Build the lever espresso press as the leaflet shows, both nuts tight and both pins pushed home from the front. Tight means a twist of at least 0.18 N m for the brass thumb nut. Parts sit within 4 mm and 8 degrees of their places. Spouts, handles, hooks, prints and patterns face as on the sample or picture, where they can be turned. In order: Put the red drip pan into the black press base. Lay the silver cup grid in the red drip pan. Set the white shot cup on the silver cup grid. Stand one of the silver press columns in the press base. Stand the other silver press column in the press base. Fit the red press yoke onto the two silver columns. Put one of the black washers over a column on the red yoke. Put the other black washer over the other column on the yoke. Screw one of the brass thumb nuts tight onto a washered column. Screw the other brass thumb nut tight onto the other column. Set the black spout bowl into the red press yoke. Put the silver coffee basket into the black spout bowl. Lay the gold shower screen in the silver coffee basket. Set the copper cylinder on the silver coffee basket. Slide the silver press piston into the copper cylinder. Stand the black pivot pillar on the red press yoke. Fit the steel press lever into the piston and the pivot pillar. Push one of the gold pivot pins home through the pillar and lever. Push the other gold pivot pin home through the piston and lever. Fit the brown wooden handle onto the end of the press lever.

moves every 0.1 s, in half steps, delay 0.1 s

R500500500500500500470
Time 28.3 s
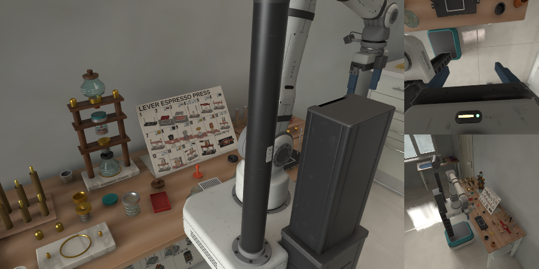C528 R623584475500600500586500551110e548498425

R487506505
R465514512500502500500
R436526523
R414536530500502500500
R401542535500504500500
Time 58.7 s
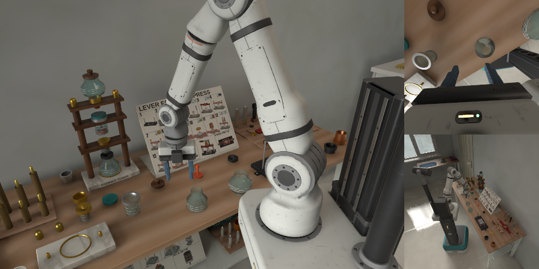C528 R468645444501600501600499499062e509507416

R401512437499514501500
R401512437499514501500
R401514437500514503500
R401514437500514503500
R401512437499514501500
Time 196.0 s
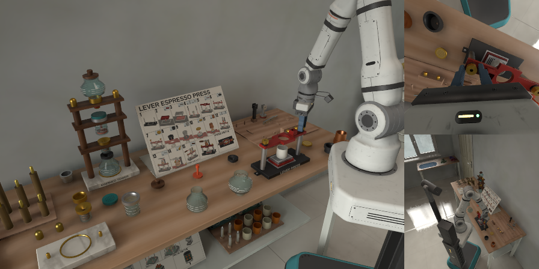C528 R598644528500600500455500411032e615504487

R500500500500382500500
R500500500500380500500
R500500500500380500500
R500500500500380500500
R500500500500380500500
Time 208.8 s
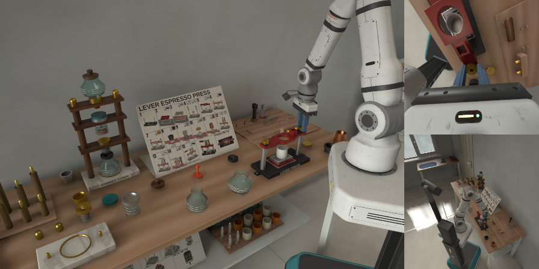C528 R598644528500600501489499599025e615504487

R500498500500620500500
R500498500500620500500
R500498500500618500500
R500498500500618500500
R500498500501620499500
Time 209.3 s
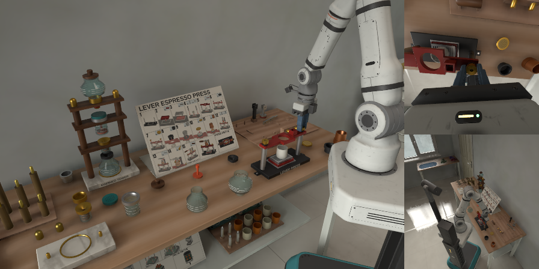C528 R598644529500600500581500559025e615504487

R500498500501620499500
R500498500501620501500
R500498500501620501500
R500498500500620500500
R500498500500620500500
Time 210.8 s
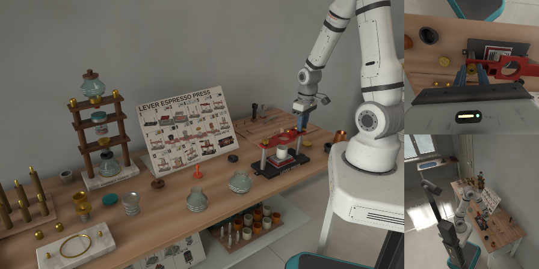C528 R598645528499600500417500444025e615504488

R500498500500504500500
hold
R500498500500500500510
R500498500500500500507
hold
hold
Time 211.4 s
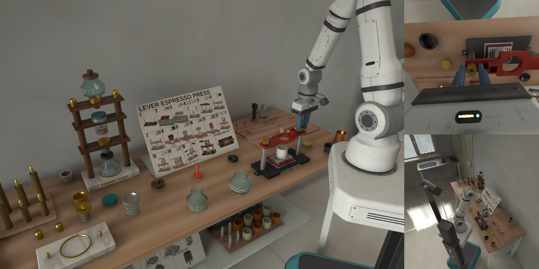C528 R598644529499600500416500445032e615504487

R500500500500492500500
R500500500500452500500
R500500500500408500500
R500500500500382500500
R500500500500378500500
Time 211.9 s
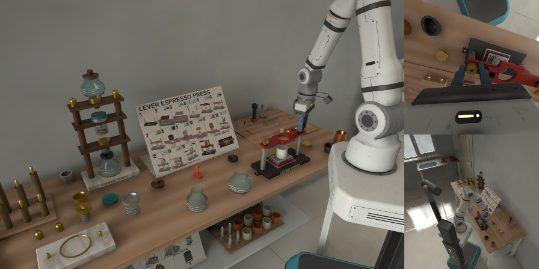C528 R598644529499600500456500410032e615504487

R500500500500376500500
R500500500500376500500
R500500500500376500500
R500498500501378499500
R500498500501378499500
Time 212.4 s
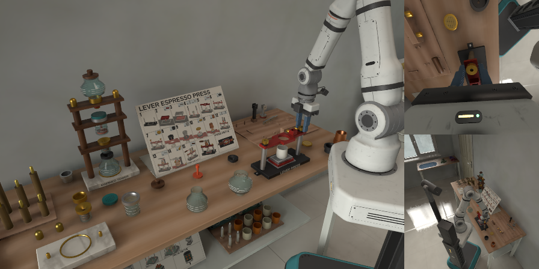C528 R598644529500600500551500414032e615504488

R500500500499378499500
R500500500499376499500
R500500500499376499500
R500500500500376500500
R500500500500386500500
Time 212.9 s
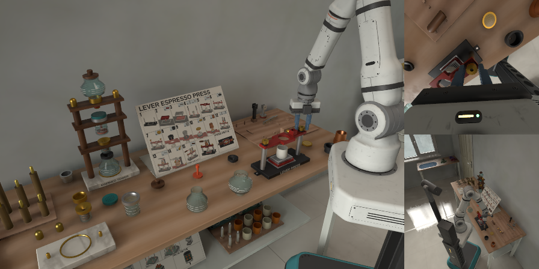C528 R598644528500600501599499516032e615504487

R500500500500426500500
R500498500500470500500
R500500500500494500500
R500500500
R500500500500500500492
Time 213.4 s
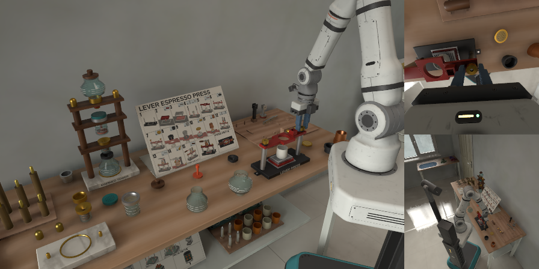C528 R598644529500600501588499547032e615504487

hold
hold
hold
R500500500500500500492
hold
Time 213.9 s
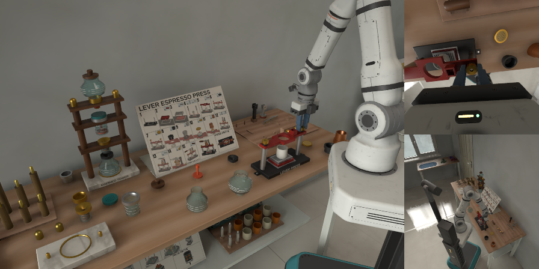C528 R598644529500600501588499547025e615504487

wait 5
R500502500
hold
hold
R500502500500550500500
R500502500500598500500
R500502500500622500500
R500502500500624500500
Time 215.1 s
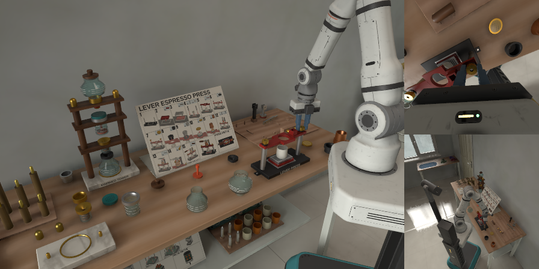C528 R598644529500600501600500496025e615504487

R500502500500626500500
R499502499500626500500
R499502499500626500500
R499502499501626501500
R499502499501626501500
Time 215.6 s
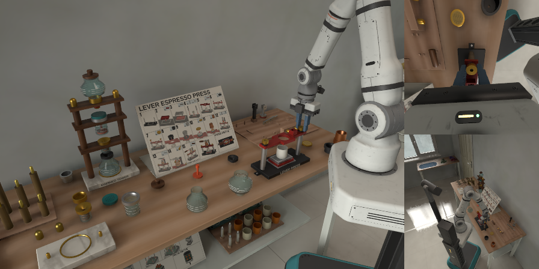C528 R598644528500600500541500409025e615504487

R500502500500618500500
R500500500500574500500
R500500500500530500500
R500500500500508500492
hold
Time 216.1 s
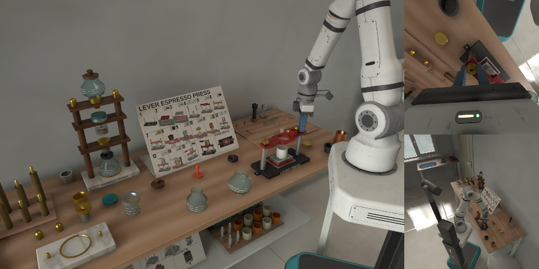C528 R598645529500600500487500401024e615504488

hold
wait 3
R500500500500544500500
R500500500500578500500
R500500500500566500500
hold
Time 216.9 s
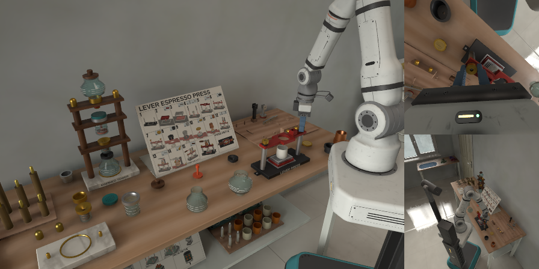C528 R598645529500600500462500408025e615504488

R500500500500506500500
hold
R500500500500500500513
hold
hold
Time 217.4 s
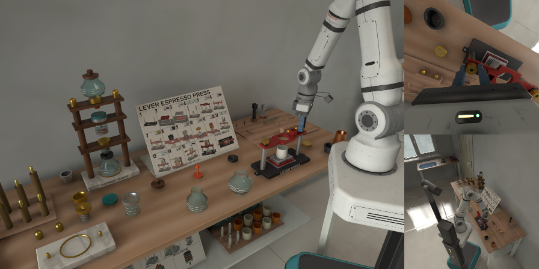C528 R598645529500600500451500413033e615504488

hold
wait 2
R500480500500500500535
R506462500
R533456505
R564468512
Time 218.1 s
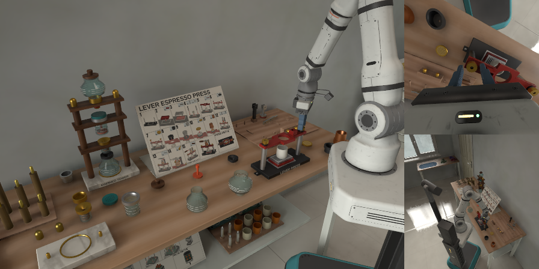C528 R598640529500600500451500413048e618502482

R585496520
R589524518500498500500
R582550517
R574566516
R569576514499498499500
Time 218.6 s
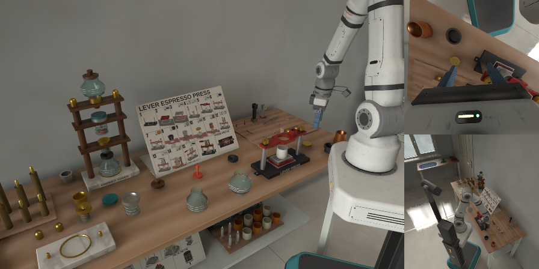C528 R619644533499600500451500413073e626504491

R564578512
R560574511
R554566511
R541548508
R527532506
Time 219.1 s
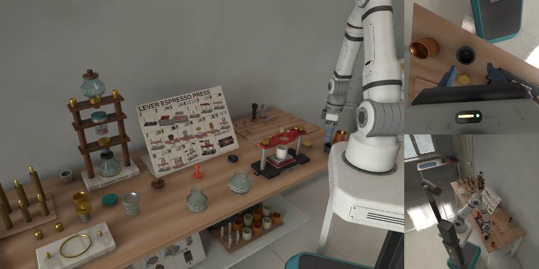C528 R635662536500600499452499412073e634515511

R514516502
hold
hold
hold
R499520501500498500500
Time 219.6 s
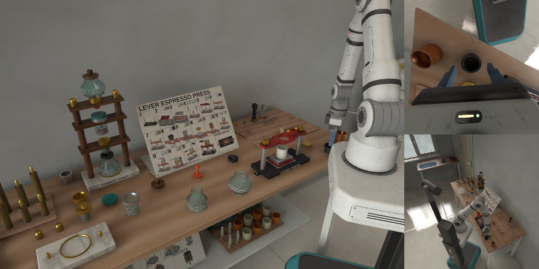C528 R638665536500600500452500412073e635516513

R497538503
R500542503
R500530500
R500516500
hold
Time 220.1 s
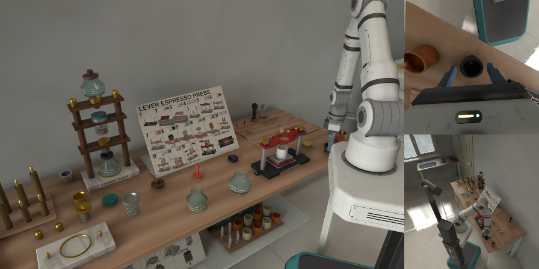C528 R638672537500600500453500412073e636522520

hold
hold
R501498499500500500460
R500500500500500500460
R500500500500500500460
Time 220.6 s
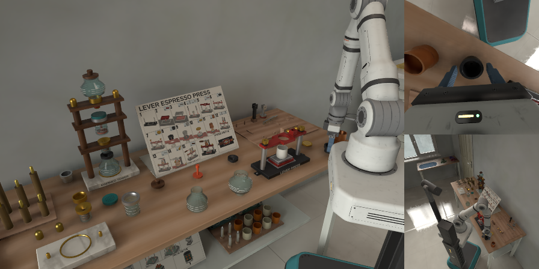C528 R637673537500600500453500412065e636523521

R500500500500500500460
R500500500500500500490
R500500500500500500490
R500500500500500500490
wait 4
R500480500
R499456499
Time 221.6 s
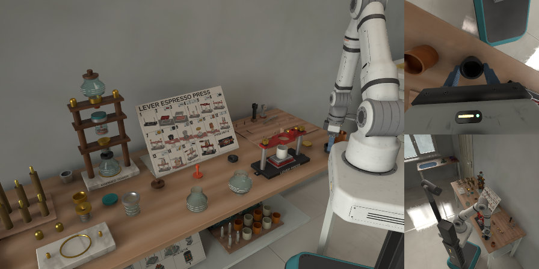C528 R637673537500600500453500412054e636523521

R483430492501498501500
R462416485500496500500
R447408479500494500500
R439406477500492500500
R438406476500492500500
